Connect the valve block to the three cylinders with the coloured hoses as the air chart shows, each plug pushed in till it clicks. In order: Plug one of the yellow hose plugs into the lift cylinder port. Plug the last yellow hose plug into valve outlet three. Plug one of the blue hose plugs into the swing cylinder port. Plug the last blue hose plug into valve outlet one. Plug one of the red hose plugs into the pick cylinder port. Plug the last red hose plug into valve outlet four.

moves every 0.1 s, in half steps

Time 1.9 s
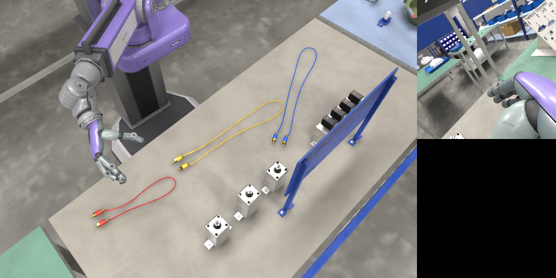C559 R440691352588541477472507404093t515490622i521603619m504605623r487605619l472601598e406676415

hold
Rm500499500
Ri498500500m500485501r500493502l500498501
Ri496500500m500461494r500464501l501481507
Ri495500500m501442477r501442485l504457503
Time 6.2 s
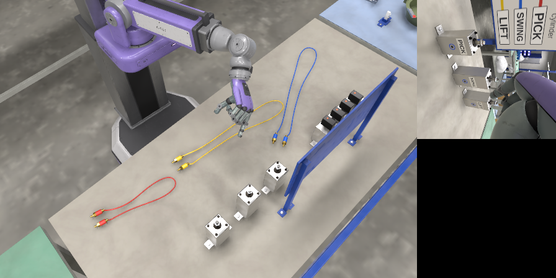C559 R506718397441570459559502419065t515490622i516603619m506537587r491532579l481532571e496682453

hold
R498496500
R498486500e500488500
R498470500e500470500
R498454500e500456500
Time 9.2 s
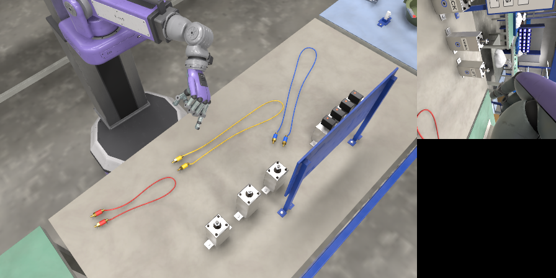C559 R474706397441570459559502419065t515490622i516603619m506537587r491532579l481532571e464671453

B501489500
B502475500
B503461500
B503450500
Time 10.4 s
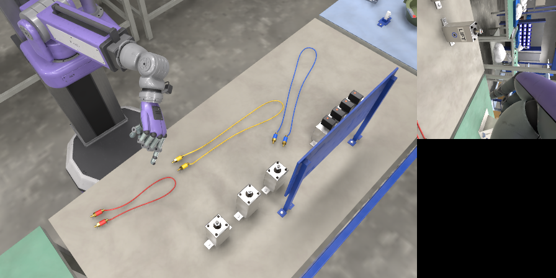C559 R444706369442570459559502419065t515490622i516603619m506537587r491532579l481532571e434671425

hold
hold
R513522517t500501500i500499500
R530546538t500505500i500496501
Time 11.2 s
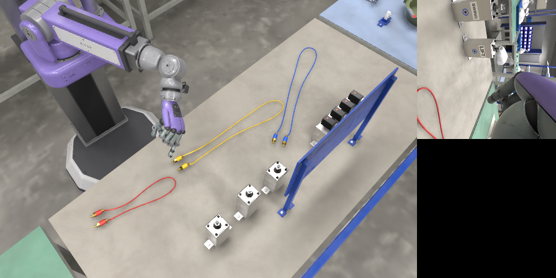C559 R455723382442569458560502420047t515503622i516593621m506537587r491532579l481532571e443683435

R547570557t500511500i499494501
R547570555502498498500t500510500i499492501
R543570550t500507500i500493501
R539568548502498498500t500505500i500491501
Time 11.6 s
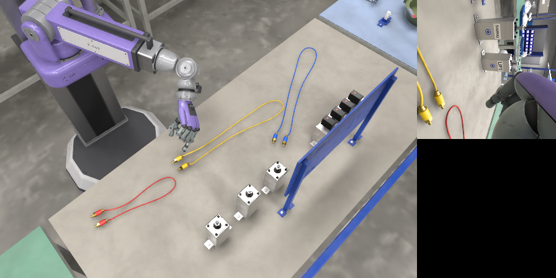C559 R465737393442569457561502421032t515514622i515585623m507536587r491532579l481532571e451694443

R534560540t500504500i500491501
R528548534t500504500i500489500
R515528519t500505500i500492500
Rt500506500i500495500
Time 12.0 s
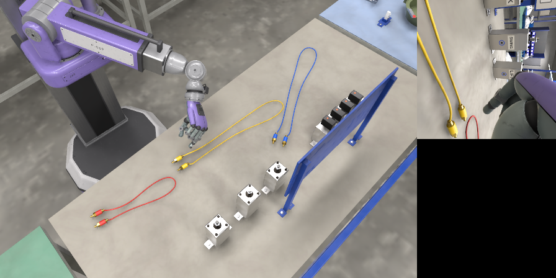C559 R470746399443570457561502421021t515519622i515573623m507536587r491532579l481532571e456703449

Rt500506500i500494500
Rt500506500
Rt500503500
Rt500504500
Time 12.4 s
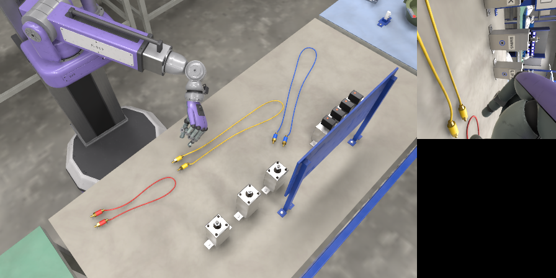C559 R470746399443570457561502421013t515525622i515568623m507536587r491532579l481532571e456703449

R489514491t501506498i501492499m500499499r500499498l501500499
R474540473500504500500t500503500i500499500m499500500r500499499l501500500
R466560462500506500500
R466566462500506500500m500500501
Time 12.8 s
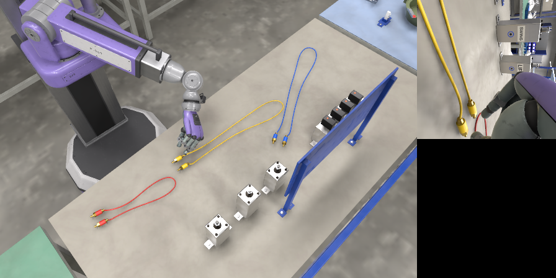C559 R465754394441570459559502419008t515528622i516566623m506536587r491531578l482532570e454708445

R470560470500504500500
R477548481
R483532489
hold
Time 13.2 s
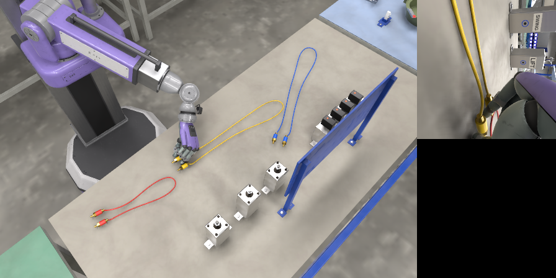C559 R462763390441570459558502419008t514528622i515567623m506536587r491531578l482532570e451717441

Ri500501500
R496506498t502499500
hold
Rt503499500
R500506506
R503506512502502500500t503499500
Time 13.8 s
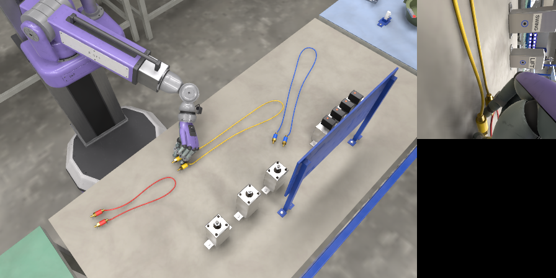C559 R462763391441569459558501419009t513529621i515569623m506536587r491531578l482532570e451717441

R503506512
Rt504498501
Rt504497501
Rt505497501i501496500
hold
R502504502t503502501i501493500
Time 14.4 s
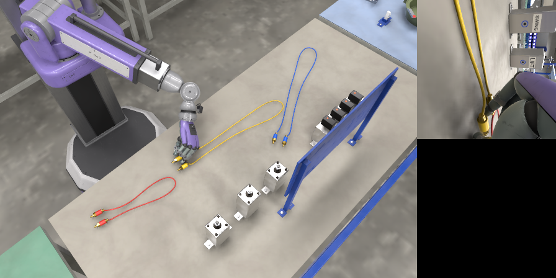C559 R462763392441569459558501418010t513529621i515570623m506536587r491531578l482532570e452717442

R500502502t502504500i501492499
R500500502t502504500
Rt502506500
Ri501496500
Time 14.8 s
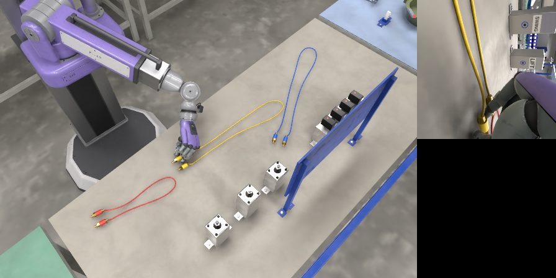C559 R462763392441570460558502418004t513532622i515566623m506536587r491531578l482532570e452717443

Rt501505500i500498500
Rt502505499i500503500
Rt502505499
Rt502505500
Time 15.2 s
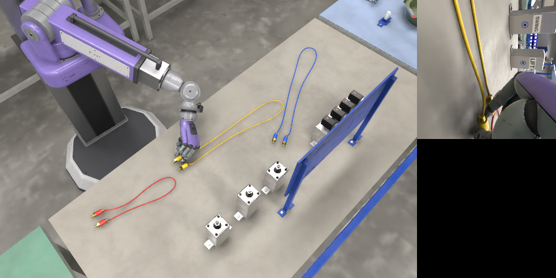C559 R462763392441570460558502418000t514536622i515567622m506536587r491531578l482532570e452717443

Ri500504500
Rt501504500
Rt502505500i500505501
Rt502505500
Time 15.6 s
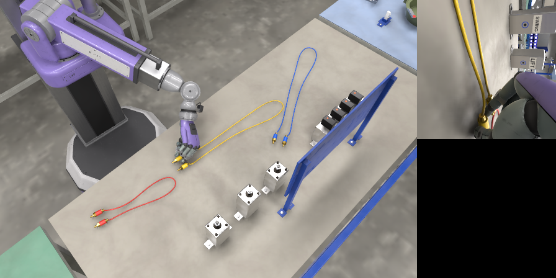C559 R462763392441570460558502418000t513538623i515569623m506536588r491531578l482532570e452716443

Rt502506499i500505500
Rt502508497i501494499m500500499
Rt503518492i502481496m500498496r500499497l501500497
Rt505527487i504471493r500499496l502499496
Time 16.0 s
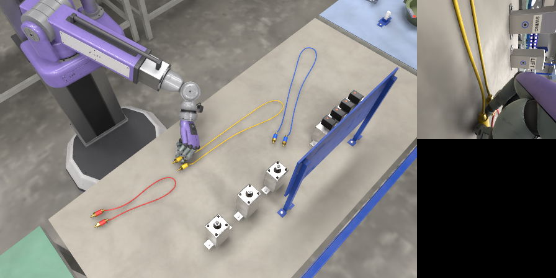C559 R462763392441570460558502418000t514541622i515567622m506537587r491531577l482532569e452716442

Rt505527486i505473492m500498496r500499496
Rm500498496r500499496l502499496
Ri504475492m500498496r500499496l501499496
Rm500498496r500499496l501499496
